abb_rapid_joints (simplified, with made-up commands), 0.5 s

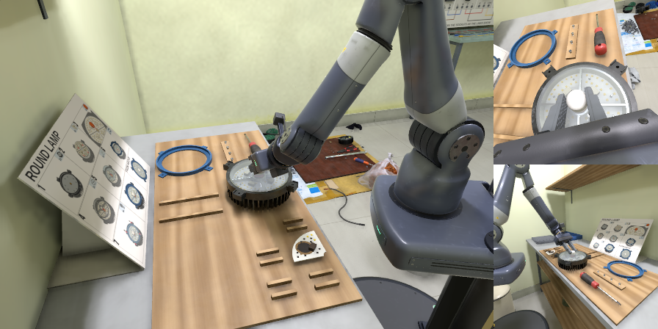R joints -19 34 114 -79 48 -44, 476 -27 91, 46 -61 -65, -80 -61 0, 31. Torso joints 501. Camera 384 696 545, 15 -84 -52, -99 -16 -2
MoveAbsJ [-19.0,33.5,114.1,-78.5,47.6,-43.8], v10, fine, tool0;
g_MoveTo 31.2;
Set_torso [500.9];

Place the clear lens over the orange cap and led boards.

MoveAbsJ [-19.0,34.3,114.2,-79.5,47.4,-42.4], v10, fine, tool0;
g_MoveTo 0.1;
